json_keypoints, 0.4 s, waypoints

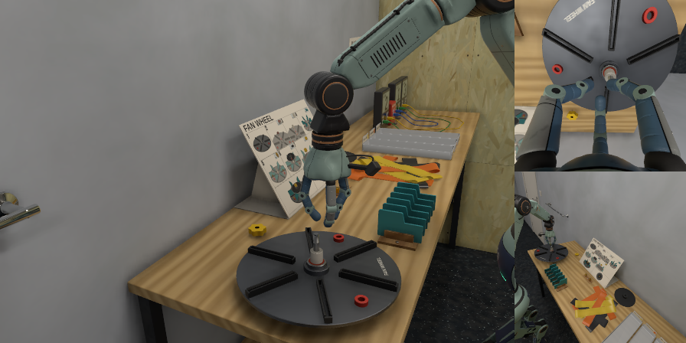R 437 255 152, 1 0 -100, 60 80 1, 22, tips 0 -19 147, 17 10 147, -16 10 146. Base. Camera 269 1003 529, 36 -87 -34, -93 -37 -6
{"arm": {"points": [435.1, 254.6, 272.1, 424.2, 238.0, 151.9, 449.5, 271.9, 152.3], "thumb": [0.0, -19.2, 146.6], "index": [16.6, 9.7, 146.6], "middle": [-16.4, 9.6, 146.4]}, "base": [0.0, 0.0, 0.000]}

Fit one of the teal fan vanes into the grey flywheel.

{"arm": {"points": [349.2, 119.7, 260.9, 343.8, 100.6, 140.8, 356.6, 139.0, 141.0], "thumb": [0.0, -18.2, 146.6], "index": [15.6, 9.7, 146.7], "middle": [-16.5, 9.5, 146.3]}}
